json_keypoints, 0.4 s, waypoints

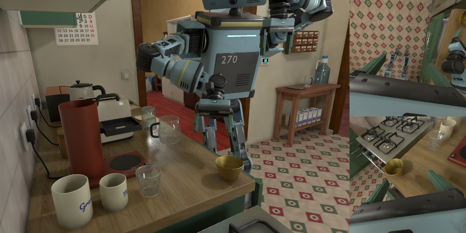R 533 -369 931, 69 -41 -60, -50 -87 2, 104. L 429 -46 1178, 0 0 -100, 0 -100 0, 110. Camera 1194 -714 1215, -91 29 -30, 31 95 -3
{"right": {"points": [450.4, -319.5, 1002.4, 564.1, -315.0, 929.6, 502.1, -422.4, 931.7]}, "left": {"points": [429.4, -45.9, 1298.1, 429.5, -110.9, 1178.1, 429.4, 19.1, 1178.1]}}

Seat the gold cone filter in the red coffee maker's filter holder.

{"right": {"points": [496.7, -283.6, 959.2, 610.2, -278.9, 886.1, 548.4, -386.3, 888.3]}, "left": {"points": [429.7, -45.6, 1298.3, 429.8, -110.7, 1178.3, 429.6, 19.3, 1178.3]}}
